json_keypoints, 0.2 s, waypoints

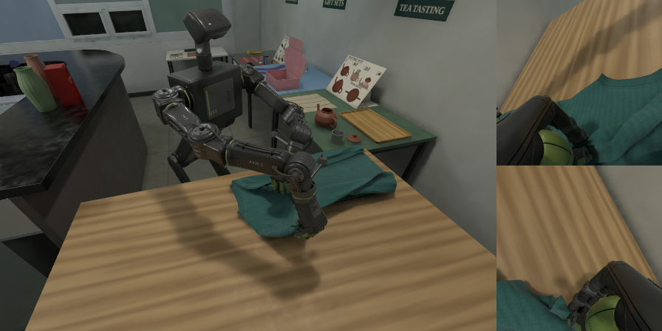R 674 -204 920, -34 2 -94, 94 -5 -34, 0, tips 15 38 125, 21 51 125, 5 50 126, -12 47 122, -28 49 110. L 499 -89 880, 1 1 -100, -7 100 1, 0, tips 16 -35 126, 22 -51 126, 8 -51 127, -12 -47 122, -28 -49 109. Base. Camera 841 -605 1488, -54 56 -63, 73 68 -3
{"right": {"points": [715.3, -206.0, 1033.2, 664.9, -203.3, 923.9, 683.7, -204.3, 917.1], "thumb": [15.0, 37.6, 124.7], "index": [20.8, 50.8, 125.4], "middle": [4.5, 49.9, 126.5], "ring": [-12.4, 47.2, 121.7], "little": [-28.0, 48.7, 109.6]}, "left": {"points": [498.1, -89.9, 999.7, 498.3, -79.1, 879.8, 499.7, -99.2, 879.7], "thumb": [16.2, -35.4, 125.6], "index": [22.0, -50.7, 125.8], "middle": [8.0, -50.6, 126.8], "ring": [-12.5, -46.9, 121.9], "little": [-27.9, -48.6, 109.4]}, "base": [0.0, 0.0, 0.000]}

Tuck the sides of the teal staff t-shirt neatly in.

{"right": {"points": [715.3, -205.7, 1033.3, 664.6, -203.2, 924.1, 683.8, -204.2, 917.1], "thumb": [19.4, 73.2, 106.4], "index": [18.9, 32.7, 116.1], "middle": [5.0, 37.2, 119.4], "ring": [-12.3, 47.7, 121.9], "little": [-27.5, 49.1, 109.5]}, "left": {"points": [494.5, -89.6, 1009.0, 494.6, -78.9, 889.1, 496.0, -98.8, 889.0], "thumb": [19.2, -74.1, 106.0], "index": [18.4, -29.7, 115.7], "middle": [4.8, -37.4, 119.6], "ring": [-12.5, -47.7, 121.8], "little": [-27.8, -48.6, 109.4]}}
